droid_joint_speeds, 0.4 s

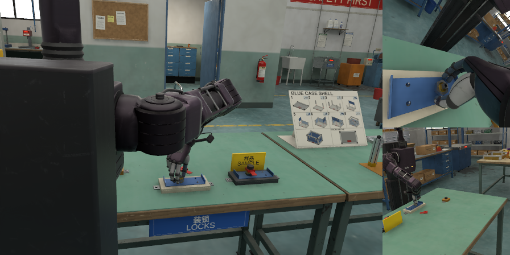R joints 95 30 -132 65 143 -82 -138, 469 -187 36, 0 1 -100, -90 44 1, 37, tips 12 15 104, 20 64 105, 5 64 105, -8 33 55, -18 33 50. Torso joints 655. Base. Camera -447 -228 504, 95 1 -30, 3 -100 5

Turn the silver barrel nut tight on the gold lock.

[0.03, -0.04, -0.12, -0.01, 0.09, 0.04, -0.06, 0.54, 0.000, 0.000, 0.000, 0.000, 0.000, 0.000, 0.000, 0.000, 0.000, 0.000, 0.000, 0.000, 0.000, 0.000, 0.000, 0.004, 0.000, 0.000, 0.000]
